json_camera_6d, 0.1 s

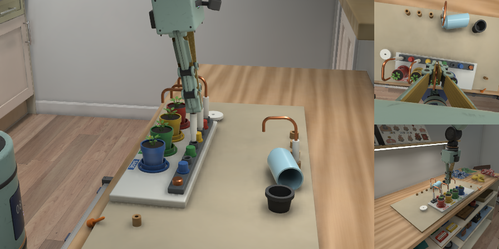R 13 -50 1200, 15 93 34, -19 36 -91, 5. Base. Camera 1412, -1 -93 -37
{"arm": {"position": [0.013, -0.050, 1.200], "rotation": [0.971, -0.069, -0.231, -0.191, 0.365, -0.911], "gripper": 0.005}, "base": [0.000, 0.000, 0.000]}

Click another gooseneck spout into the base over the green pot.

{"arm": {"position": [0.015, -0.037, 1.206], "rotation": [0.971, -0.069, -0.231, -0.191, 0.365, -0.911], "gripper": 0.000}, "base": [0.000, 0.000, 0.000]}
